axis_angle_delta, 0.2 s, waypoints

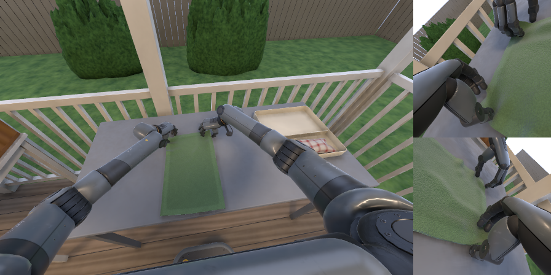R 693 -99 821, 17 6 -98, 31 95 11, 39, tips 18 17 123, 26 72 124, 6 72 124, -15 72 121. L 702 110 824, 20 -4 -98, -80 58 -18, 38, tips 17 -17 123, 26 -71 124, 6 -71 124, -15 -71 121. Base. Head -8 50. Camera 127 -11 1477, 64 -9 -77, -14 -99 0

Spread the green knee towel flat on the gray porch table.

right position: -1.4 -0.8 3.2; rotation: -0.66 -0.74 -0.14 3.6; gripper: 4.5; thumb: -0.1 -0.2 0.1; index: 0.0 0.4 0.0; middle: 0.0 0.3 0.0; ring: -0.1 0.3 0.0
left position: -1.5 0.8 3.2; rotation: 0.72 -0.64 0.27 1.9; gripper: 5.0; thumb: 0.0 0.8 0.0; index: 0.1 -0.4 0.0; middle: 0.0 -0.4 0.0; ring: -0.1 -0.4 0.0
base: 0.0 0.0 0.0
